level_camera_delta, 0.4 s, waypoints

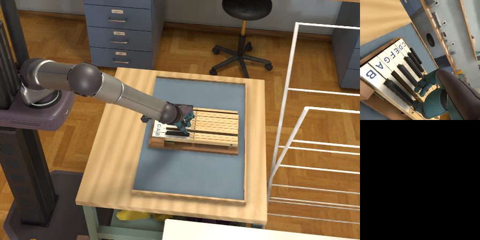R 49 1363 1280, 37 93 -1, 12 -4 99, 15, tips 14 32 124, 25 62 125, 5 61 125, -10 42 57, -22 41 51. Base. Camera 1456, 1 72 70, 100 -2 0

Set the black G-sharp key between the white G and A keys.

R510491607498498510501t500500500i500501501m501501500r500499508l501498508
